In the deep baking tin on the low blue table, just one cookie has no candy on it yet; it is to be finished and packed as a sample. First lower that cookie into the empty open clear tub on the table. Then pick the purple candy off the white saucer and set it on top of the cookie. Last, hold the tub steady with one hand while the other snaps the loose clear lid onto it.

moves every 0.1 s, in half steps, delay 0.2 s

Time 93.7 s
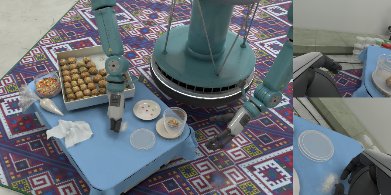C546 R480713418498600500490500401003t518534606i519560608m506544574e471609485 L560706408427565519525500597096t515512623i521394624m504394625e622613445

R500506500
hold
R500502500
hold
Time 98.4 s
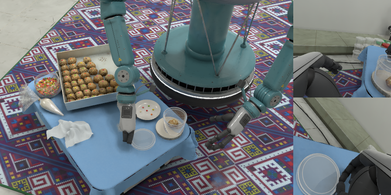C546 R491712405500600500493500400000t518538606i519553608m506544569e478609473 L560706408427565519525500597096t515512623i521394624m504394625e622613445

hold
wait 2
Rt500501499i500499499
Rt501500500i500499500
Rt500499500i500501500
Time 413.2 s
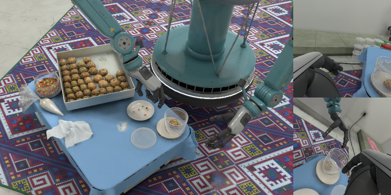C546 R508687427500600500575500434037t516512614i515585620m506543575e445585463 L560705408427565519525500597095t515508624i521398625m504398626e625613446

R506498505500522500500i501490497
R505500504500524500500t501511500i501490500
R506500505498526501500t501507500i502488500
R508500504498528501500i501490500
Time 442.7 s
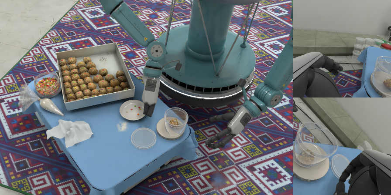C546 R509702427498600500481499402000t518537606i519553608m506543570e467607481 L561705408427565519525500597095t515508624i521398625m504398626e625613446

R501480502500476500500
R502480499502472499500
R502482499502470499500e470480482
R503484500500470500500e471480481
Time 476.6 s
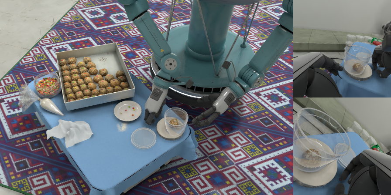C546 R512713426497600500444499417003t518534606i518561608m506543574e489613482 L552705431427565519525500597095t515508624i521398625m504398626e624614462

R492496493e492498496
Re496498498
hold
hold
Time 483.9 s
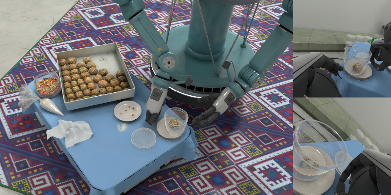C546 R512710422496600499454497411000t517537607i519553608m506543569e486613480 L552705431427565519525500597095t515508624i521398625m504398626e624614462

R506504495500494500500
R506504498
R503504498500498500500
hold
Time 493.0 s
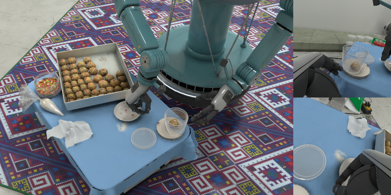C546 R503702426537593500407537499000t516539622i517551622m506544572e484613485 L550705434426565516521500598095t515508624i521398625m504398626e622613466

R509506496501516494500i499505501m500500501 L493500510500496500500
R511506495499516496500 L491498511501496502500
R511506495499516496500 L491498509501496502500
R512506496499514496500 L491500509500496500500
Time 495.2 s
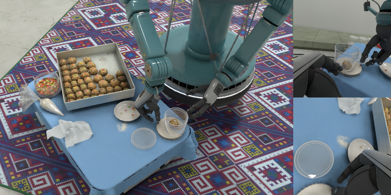C546 R512706422544589484417546531003t515534624i516560625m506544575e494613480 L544705440423564509512500599095t515508624i521398625m504398626e614613471

R506510498t500499500m500500501
R506508498
R503506500
R502506499
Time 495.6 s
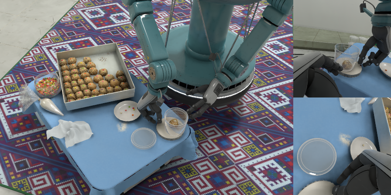C546 R514708421542589485416545531001t515536624i516559625m506544574e496613477 L544705440423564509512500599095t515508624i521398625m504398626e614613471

hold
hold
hold
hold
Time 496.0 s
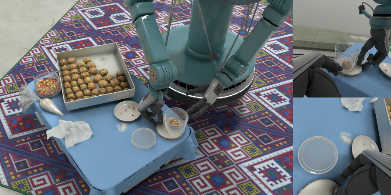C546 R514709421542589485416545531002t515535624i516559625m506544574e496613477 L544705440423564509512500599095t515508624i521398625m504398626e614613471

hold
R498502501
R500502503
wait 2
R500502500
hold
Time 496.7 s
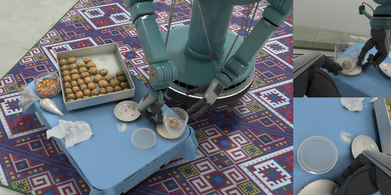C546 R514709421542589484416545531002t515535624i516559625m506544574e496613477 L544705440423564509512500599095t515508624i521398625m504398626e614613471

R500500500
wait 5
R498500501
hold
R498500501
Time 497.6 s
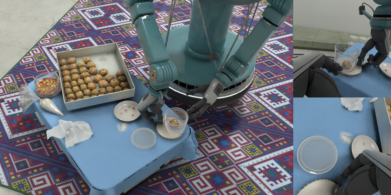C546 R514709421542589484416545531002t515535624i516559625m506544574e496613477 L544705440423564509512500599095t515508624i521398625m504398626e614613471

hold
R497500500
hold
hold
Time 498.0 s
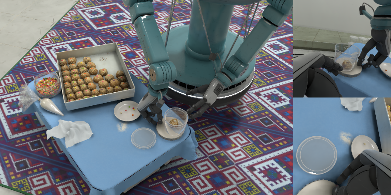C546 R514709421542589484416545531002t515535624i516559625m506544574e496613477 L544705440423564509512500599095t515508624i521398625m504398626e614613471

hold
hold
hold
hold
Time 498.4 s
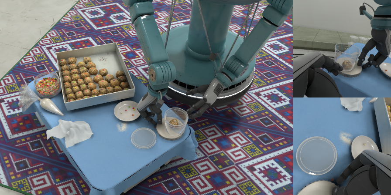C546 R513709421542589484416545531002t515535624i516559625m506544574e496613477 L544705440423564509512500599095t515508624i521398625m504398626e614613471

R503500500
hold
R504500499
hold
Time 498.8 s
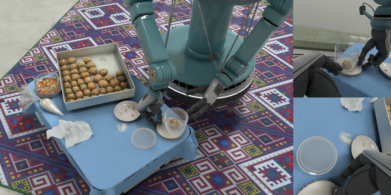C546 R514709421542589484416545531002t515535624i516559625m506544574e496613477 L544705440423564509512500599095t515508624i521398625m504398626e614613471

R503500498
R503500498
hold
R502500499
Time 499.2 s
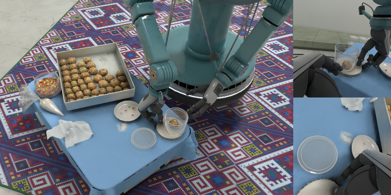C546 R514709421542589485416545531002t515535624i516559625m506544574e497613477 L544705440423564509512500599095t515508624i521398625m504398626e614613471

R504500499
hold
hold
R502500499
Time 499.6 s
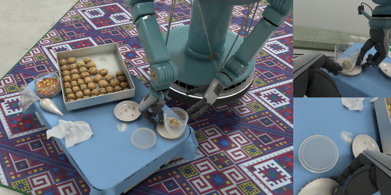C546 R515709421542589484416545531002t515535624i516559625m506544574e497613476 L544705440423564509512500599095t515508624i521398625m504398626e614613471

R503500498
hold
R503500500
R503500500
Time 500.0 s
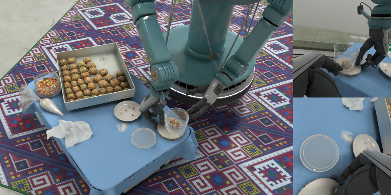C546 R515709420542589485416545531002t515535624i516559625m506544574e497613476 L544705440423564509512500599095t515508624i521398625m504398626e614613471

hold
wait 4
R498500501
R494500502
R491500504
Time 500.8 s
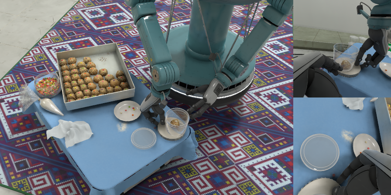C546 R516709420542589484416545531002t515535624i516559625m506544574e498613476 L544705440423564509512500599095t515508624i521398625m504398626e614613471

R489498505
R488498507
R486498505
R484500502
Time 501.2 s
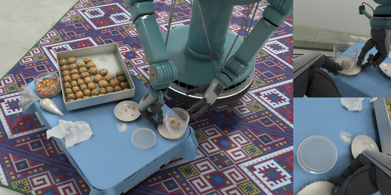C546 R514709421542589484416545531002t515535624i516559625m506544574e496613478 L544705440423564509512500599095t515508624i521398625m504398626e614613471

R485500496
R487500489
R491500487
R492500486
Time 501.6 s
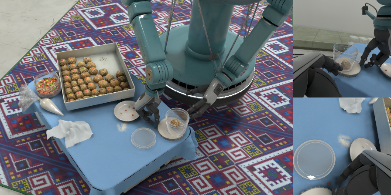C546 R510709421542589485416545531002t515535624i516559625m506544574e494613478 L544705440423564509512500599095t515508624i521398625m504398626e614613471

R492500486
R495500489
R496500495
R496500495
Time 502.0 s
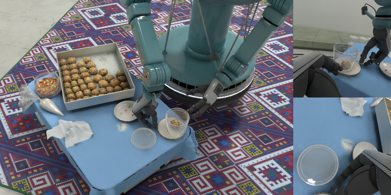C546 R509709418542589485416545531002t515535624i516559625m506544574e494613475 L544705440423564509512500599095t515508624i521398625m504398626e614613471

R498500494
R498500494
R497500492
R496500491
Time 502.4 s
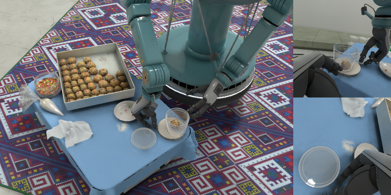C546 R508709417542589484416545531002t515535624i516559625m506544574e494612474 L544705440423564509512500599095t515508624i521398625m504398626e614613471

R496500491
R497500492
R497500490
R497500490
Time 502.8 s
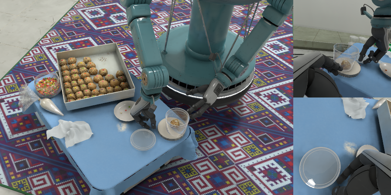C546 R508709415542589485416545531002t515535624i516559625m506544574e495612472 L544705440423564509512500599095t515508624i521398625m504398626e614613471

R497500490
R497500492
R497500492
R498500494
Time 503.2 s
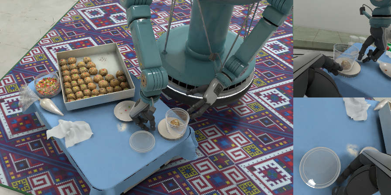C546 R507709413542589485416545531002t515535624i516559625m506544574e495611470 L544705440423564509512500599095t515508624i521398625m504398626e614613471

R498498494
hold
hold
R501498502500498500500
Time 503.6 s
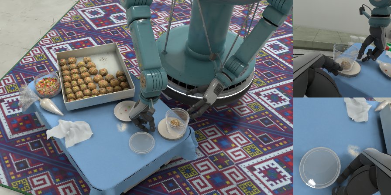C546 R507709412542589484416545531002t515535624i516559625m506544574e495611469 L544705440423564509512500599095t515508624i521398625m504398626e614613471

R502496503501496502500
R502492506500492503500
R502488506501488504500e487504512
R504486509502482506500e485504513
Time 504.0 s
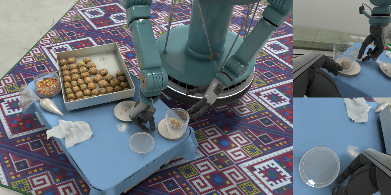C546 R507708413542590486415544529002t515535624i516559625m506544574e495611470 L544705440423564510512500599095t515508624i521398625m504398626e614613471

R504484509500480507500e486502515
R501484512500478507500e489502518
R497484510500474510500e487502517
R494486509501472512500
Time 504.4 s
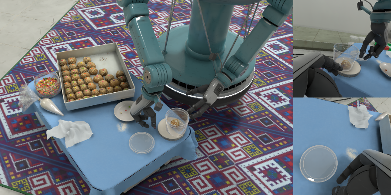C546 R507705415539592492410540517002t515535624i516559625m506544574e492612473 L544705440423564509512500599095t515508624i521398625m504398626e614613471

R494486509501474512500
R491488509501476512500
R491490509500478510500
R490492507501480509500
